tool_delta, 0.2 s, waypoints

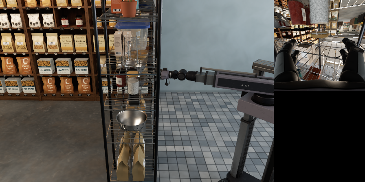R 101 681 1719, -92 12 37, -38 0 -93, 126, tips 18 -71 147, 18 71 147, -18 71 147, -18 -71 147. Camera 867, -1 43 90, 100 1 0

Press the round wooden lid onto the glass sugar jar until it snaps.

done
